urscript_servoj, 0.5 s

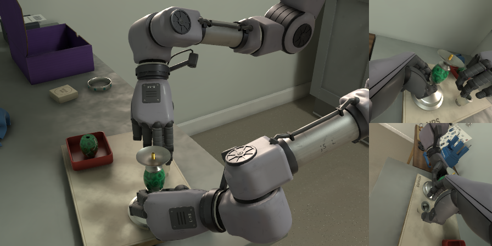R joints 16 4 91 35 -87 -56, 518 -202 80, 0 0 -100, 50 87 0, 43, tips 15 18 125, 23 76 126, 5 76 125, -11 40 66, -27 38 60. L joints 37 -16 35 62 -45 -23, 590 -118 58, -18 -85 -50, -97 22 -2, 16, tips 15 -30 124, 21 -58 125, 5 -64 126, -12 -43 56, -28 -40 51. Torso joints 604. Base. Camera 870 392 562, -48 -71 -52, -83 56 0
servoj([0.2799, 0.0641, 1.5837, 0.6155, -1.5098, -0.9786]) # right
rq_move(140) # right
set_thumb([0.015, 0.018, 0.125]) # right
set_index([0.023, 0.076, 0.126]) # right
set_middle([0.005, 0.076, 0.125]) # right
set_ring([-0.011, 0.040, 0.066]) # right
set_little([-0.027, 0.038, 0.060]) # right
servoj([0.6372, -0.2718, 0.6047, 1.0817, -0.7895, -0.3967]) # left
rq_move(212) # left
set_thumb([0.015, -0.030, 0.124]) # left
set_index([0.021, -0.058, 0.125]) # left
set_middle([0.005, -0.064, 0.126]) # left
set_ring([-0.012, -0.043, 0.056]) # left
set_little([-0.028, -0.040, 0.051]) # left
set_torso([0.604])
set_base([0.000, 0.000, 0.0000])

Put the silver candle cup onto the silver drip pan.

servoj([0.2755, 0.0612, 1.4935, 0.6175, -1.4326, -1.0331]) # right
rq_move(176) # right
set_thumb([0.015, 0.024, 0.125]) # right
set_index([0.022, 0.070, 0.126]) # right
set_middle([0.005, 0.065, 0.125]) # right
set_ring([-0.011, 0.040, 0.065]) # right
servoj([0.6333, -0.2712, 0.6033, 1.0745, -0.7910, -0.3903]) # left
rq_move(253) # left
set_thumb([0.018, -0.057, 0.113]) # left
set_index([0.020, -0.042, 0.119]) # left
set_middle([0.005, -0.054, 0.123]) # left
set_little([-0.027, -0.039, 0.051]) # left
set_base([0.000, 0.000, -0.0001])
